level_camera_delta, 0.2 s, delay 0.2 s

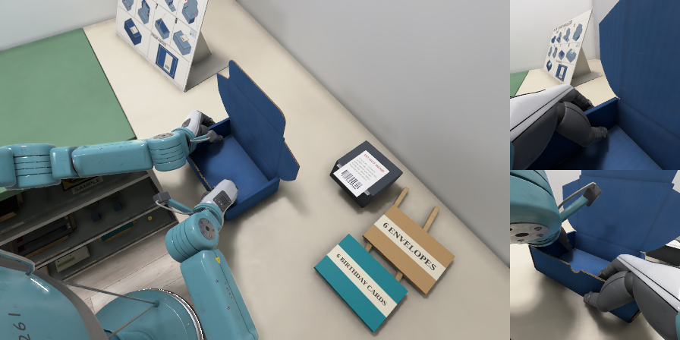R -90 625 298, -33 85 41, 76 -2 65, 0, tips 17 36 124, 20 49 124, 4 47 121. L -92 620 484, 55 79 29, 36 9 -93, 9, tips 16 -29 124, 21 -53 125, 4 -53 125. Base. Camera 644, 2 86 51, 100 -2 0

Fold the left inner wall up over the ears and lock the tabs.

R508467487501501502501t500497500i501503500m499502500 L499487499500500500504t500503500i500497500m500497500
